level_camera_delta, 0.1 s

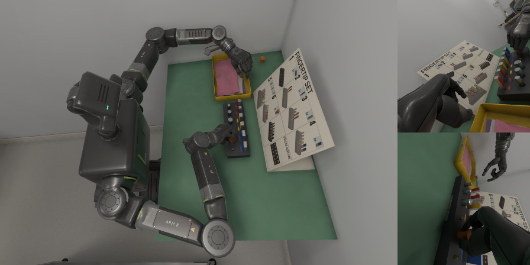R 29 797 354, 54 83 -12, 32 -7 94, 3, tips 11 35 124, 15 61 125, 7 45 63, -10 43 56, -22 42 51. L 115 732 657, 31 87 -39, -55 50 67, 14, tips 15 -26 124, 15 -68 126, 6 -43 74, -10 -40 66, -21 -39 60. Base. Camera 846, -13 89 45, 99 14 0

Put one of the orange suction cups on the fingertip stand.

R500498500500500500497t502513496i502486495m500500500r500499500l500500500 L500500500500500500501t500500500i500501500m500500500r500500499l500500500 B500500500
